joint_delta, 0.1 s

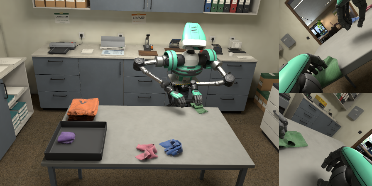R joints 18 90 -28 126 78 -17 0, 473 -235 60, 28 21 -94, 75 57 35, 26, tips 15 27 124, 21 67 125, 4 67 125, -13 68 121, -27 70 110. L joints 74 21 -109 126 -12 -98 101, 393 -59 9, 50 -9 -86, -85 15 -51, 66, tips 15 -8 124, 22 -88 126, 4 -89 125, -13 -87 121, -27 -88 109. Torso joints 216. Base. Camera 2064 -1025 1012, -87 23 -44, 24 97 3

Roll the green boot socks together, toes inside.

R500498500499500499498499t500500500i500499500m500500500r500500500l500500500 L504492471486458494523489t500494500i499504500m500503500r500504500l500502500 B500500500
